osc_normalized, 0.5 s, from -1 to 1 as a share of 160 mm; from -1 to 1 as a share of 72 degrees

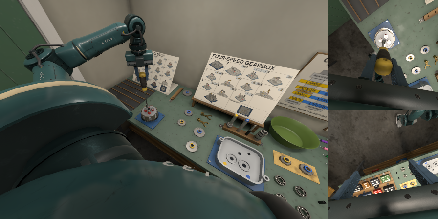R 190 -453 447, 0 0 -100, 0 100 0, 110. L 365 472 303, 1 2 -100, 81 -58 0, 31. Base. Head 44 46. Camera 87 56 586, 50 48 -72, 69 -72 0

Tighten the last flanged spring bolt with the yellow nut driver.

[0.000, 0.000, 0.000, 0.000, 0.000, 0.000, -1.00, -0.051, 0.036, 0.004, 0.005, 0.002, 0.692, 0.61, 0.000, 0.000, 0.000, 0.000, 0.000]
